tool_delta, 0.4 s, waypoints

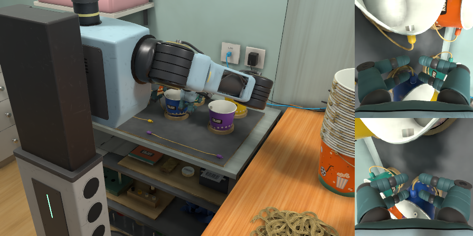R 71 636 1221, 17 86 49, -49 50 -71, 16, tips 19 -16 109, 19 15 109, -19 17 109, -19 -17 109. L -68 629 1309, 21 84 49, 48 -53 70, 13, tips 19 15 109, 19 -14 109, -19 -16 109, -19 16 109. Base. Camera 707, 0 50 87, 100 -1 0

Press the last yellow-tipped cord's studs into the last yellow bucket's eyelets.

R525492457505510487501t500500500i500500500m500501500r500500500 L509502466497490501501t500501500i500499500m500500500r500500501 B500500500
